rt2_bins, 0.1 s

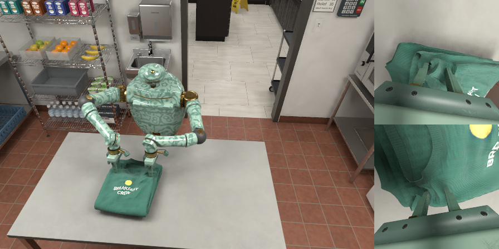R 594 -119 80, 19 1 -98, 98 0 19, 37. L 586 90 77, 23 0 -97, 97 -1 23, 41. Base. Camera 1504 451 1297, -74 -12 -66, -16 99 0

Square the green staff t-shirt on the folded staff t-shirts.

0 128 128 128 128 128 128 169 128 128 128 128 128 129 161 128 128 128
